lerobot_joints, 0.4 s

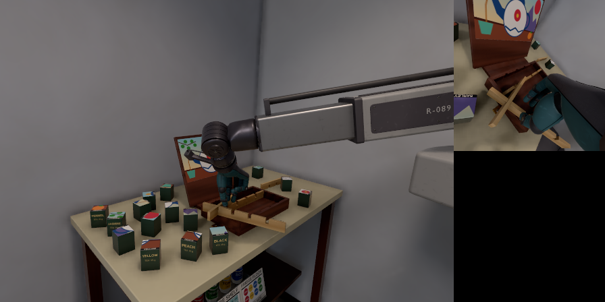R joints -62 78 180 -34 -93 114, 431 500 85, 0 -1 -100, 66 -75 0, 21, tips 15 29 122, 24 65 123, 6 66 123, -9 31 78, -18 32 70. Torso joints 690. Base. Camera -200 778 390, 90 -38 -22, -38 -92 4
{"j1.pos": -62.5, "j2.pos": 78.4, "j3.pos": 180.3, "j4.pos": -34.1, "j5.pos": -93.4, "j6.pos": 113.6, "grip.pos": 23, "thumb_x.pos": 14.9, "thumb_y.pos": 29.2, "thumb_z.pos": 121.8, "index_x.pos": 23.8, "index_y.pos": 65.3, "index_z.pos": 122.6, "middle_x.pos": 6.1, "middle_y.pos": 65.6, "middle_z.pos": 122.7, "ring_x.pos": -8.6, "ring_y.pos": 31.2, "ring_z.pos": 78.3, "little_x.pos": -18.1, "little_y.pos": 32.0, "little_z.pos": 70.1, "t1.pos": 689.7, "forward.pos": 0.0, "left.pos": 0.0, "turn_left.pos": 0.0}

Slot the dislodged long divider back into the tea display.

{"j1.pos": -62.2, "j2.pos": 76.2, "j3.pos": 188.0, "j4.pos": -34.1, "j5.pos": -91.5, "j6.pos": 114.7, "grip.pos": 22, "thumb_x.pos": 15.1, "thumb_y.pos": 29.7, "thumb_z.pos": 121.7, "index_x.pos": 23.7, "index_y.pos": 65.3, "index_z.pos": 122.6, "middle_x.pos": 6.1, "middle_y.pos": 65.6, "middle_z.pos": 122.6, "ring_x.pos": -8.5, "ring_y.pos": 30.8, "ring_z.pos": 77.2, "little_x.pos": -17.7, "little_y.pos": 32.5, "little_z.pos": 71.1, "t1.pos": 689.7, "forward.pos": -0.1, "left.pos": 0.0, "turn_left.pos": 0.0}
